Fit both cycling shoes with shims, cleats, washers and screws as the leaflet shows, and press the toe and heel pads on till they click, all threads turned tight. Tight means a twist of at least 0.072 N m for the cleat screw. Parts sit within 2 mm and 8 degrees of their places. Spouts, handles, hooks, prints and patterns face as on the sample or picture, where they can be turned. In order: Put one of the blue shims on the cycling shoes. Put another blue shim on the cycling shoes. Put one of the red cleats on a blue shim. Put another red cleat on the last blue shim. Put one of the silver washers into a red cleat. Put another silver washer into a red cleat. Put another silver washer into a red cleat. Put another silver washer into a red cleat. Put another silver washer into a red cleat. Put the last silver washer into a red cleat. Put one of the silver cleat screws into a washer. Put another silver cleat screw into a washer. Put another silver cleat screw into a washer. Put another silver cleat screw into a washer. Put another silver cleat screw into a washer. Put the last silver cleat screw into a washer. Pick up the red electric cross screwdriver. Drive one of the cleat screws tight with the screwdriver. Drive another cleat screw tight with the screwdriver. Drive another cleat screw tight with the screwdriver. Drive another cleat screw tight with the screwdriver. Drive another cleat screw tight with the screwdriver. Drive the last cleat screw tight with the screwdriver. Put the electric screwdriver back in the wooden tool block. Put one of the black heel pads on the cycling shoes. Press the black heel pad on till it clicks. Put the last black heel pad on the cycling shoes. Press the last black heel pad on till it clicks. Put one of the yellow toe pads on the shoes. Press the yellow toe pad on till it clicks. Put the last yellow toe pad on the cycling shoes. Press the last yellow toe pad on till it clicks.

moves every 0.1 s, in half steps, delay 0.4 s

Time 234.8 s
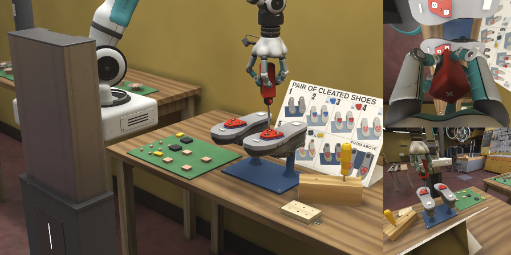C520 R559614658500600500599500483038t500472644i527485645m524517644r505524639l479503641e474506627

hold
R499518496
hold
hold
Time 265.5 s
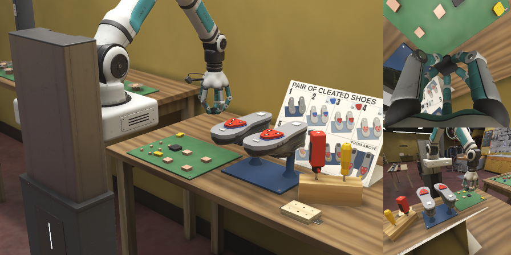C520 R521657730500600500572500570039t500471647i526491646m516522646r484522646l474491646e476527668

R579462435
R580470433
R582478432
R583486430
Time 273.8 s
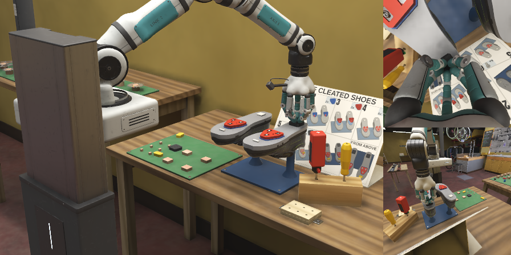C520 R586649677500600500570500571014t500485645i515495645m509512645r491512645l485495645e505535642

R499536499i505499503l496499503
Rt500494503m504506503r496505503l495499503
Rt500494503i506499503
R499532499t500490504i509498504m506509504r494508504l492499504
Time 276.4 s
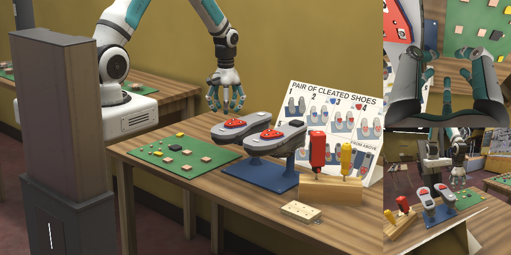C520 R523652711500600500495500600060t500462647i537488647m523531647r478531647l463488647e476518657

R424550537500462500500
R425552538501462501500
R427554537501462501500
R428556536501464501500
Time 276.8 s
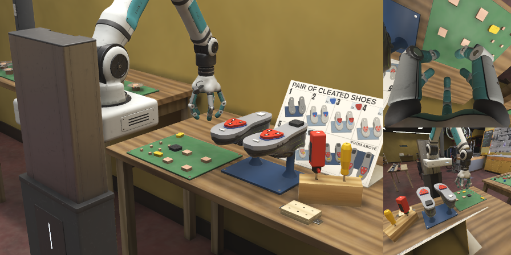C520 R507662720500600499467501595060t500462647i537488647m523531647r478531647l463488647e471521665

R431562536503468500500
R438566531503474500500
R453560521500486500500
R473546513500496500500
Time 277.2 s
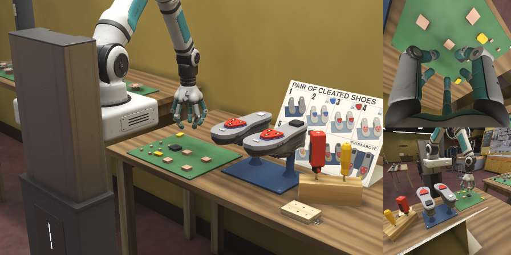C520 R491674729500600499442500582060t500462647i537488647m523531647r478531647l463488647e466528675

R487528504
R496512499
R500504497
hold
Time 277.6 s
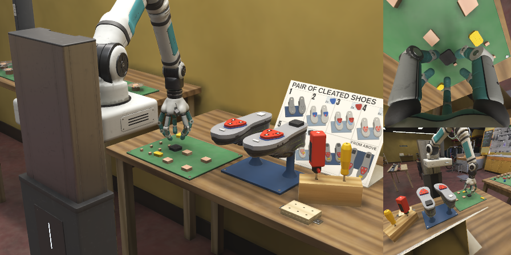C520 R481686734500600499433501574060t500462647i537488647m523531647r478531647l463488647e463536683

hold
hold
hold
hold
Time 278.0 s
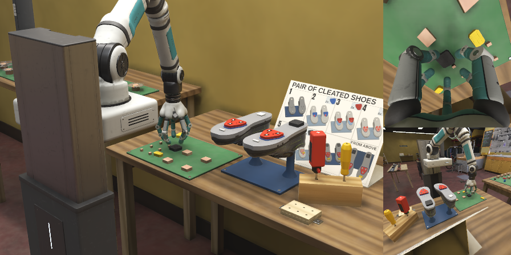C520 R480689735500600500433500574060t500462647i537488647m523531647r478531647l463488647e463539685

hold
R501498496
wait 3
R501508499
R501520499
R500530497
R500532497
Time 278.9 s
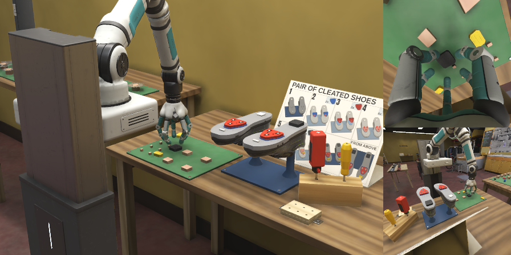C520 R480689735500600500433500574060t500462647i537488647m523531647r478531647l463488647e463539685

R500526497
R500518497
R500508497
hold
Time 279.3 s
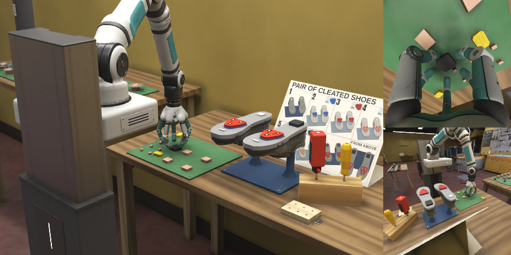C520 R480695735500600500433500574060t500462647i537488647m523531647r478531647l463488647e464543687

hold
Rt500502500i498501500m498498500r501498500l502501500
Rt500505500i495502500m496495500r503495500l506502500
Rt500508500i492503500m494493500r505492500l509503500
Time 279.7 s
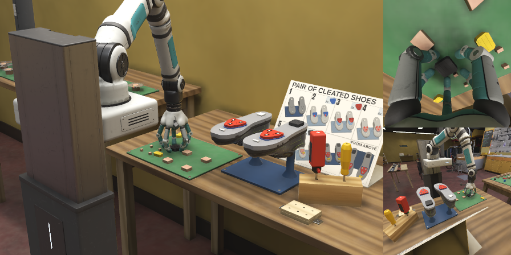C520 R480697735500600500433500574060t500462647i537488647m523531647r478531647l463488647e464545688

Rt500510500i490503500m494491500r507491500l511503500
Rt500505500i495502500m497495500r504495500l506502500
Rt500505500i495502500m497496500r503496500l505502500
Rt500503499i498501499m497496498r502497498l504501498
Rt500506497i493502497m494492496r505492496l509503496
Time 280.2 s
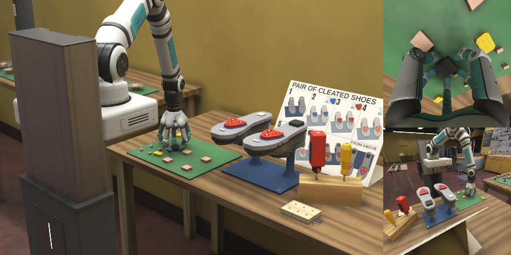C520 R480697735500600500433500574048t500468647i531490647m519526647r481526647l469490647e464545688

Rt500509496i489503495m491488494r508488494l513504494
Rt500511496i489503495m491488494r508488494l514504494
Rt500511495m492488494l513504494
R500498500m494489494
Rr505489494
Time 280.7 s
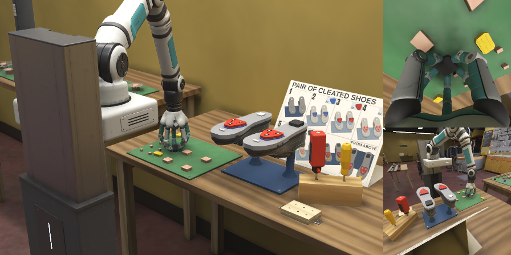C520 R480698735500600500433500574039t500471647i526492646m516522647r485522646l474492647e464545688

hold
R500498497
R500496497
R500486497
R503472497t500510496m495488495r504489496l513503495
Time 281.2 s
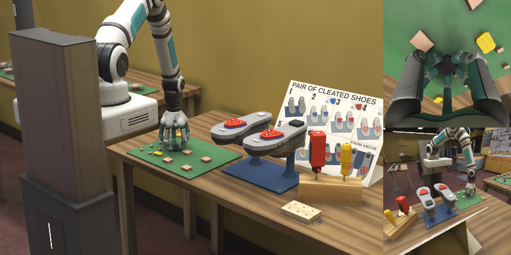C520 R480698735500600500433500574039t500471647i525492646m515522646r485522646l474492647e464545688

R517448491
R532428484
R551420477501498501500
R564422473
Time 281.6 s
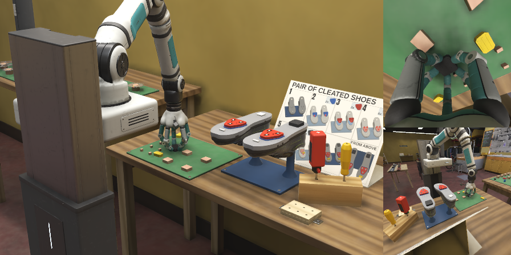C520 R480697735500600500433500574039t500471647i525492646m515522646r485522646l474492646e464545688

R572426470500498500500
R576428469499498499500
R578430467
R578432467500498500500
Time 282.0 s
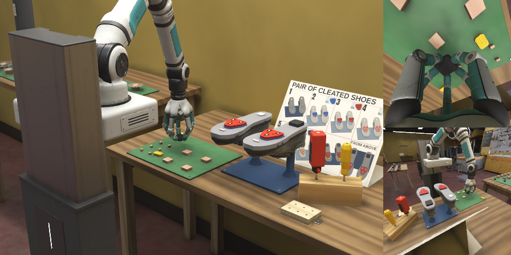C520 R486684732500600500433500574039t500471647i525492646m515522646r485522646l474492647e466535681

R579436466m496488495r503488496l513503494
R582436466500498500500
R582438466499498499500
R582438466499496499500
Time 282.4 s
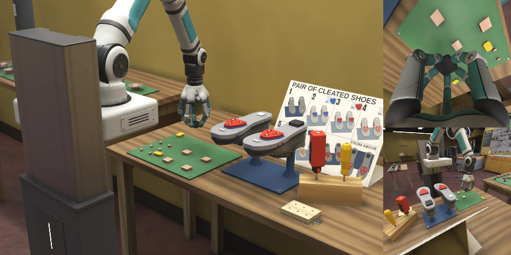C520 R503668726500600500432500573039t500471647i525492646m515522646r485522646l474492647e471526670

R582440466
R585442463500498500500
R588450463
R590456463500498500500
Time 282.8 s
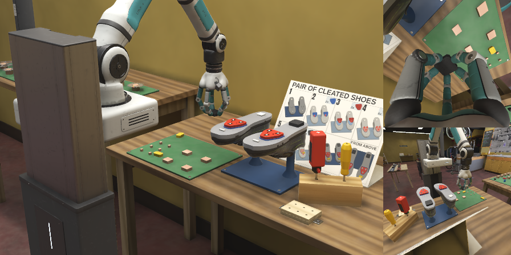C520 R522653718500600500430500572039t500471647i525492646m516522646r484522647l474491647e476520659

R592470462
R589486462
R571502469
R548510480t500511495i490502496m497489496r503489495l514503494
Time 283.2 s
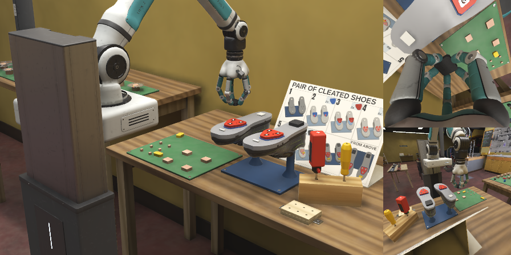C520 R540642711500600500429499571039t500471647i525492646m516522646r484521647l474491647e482519653

R524510490
R508508494
R501504496
hold
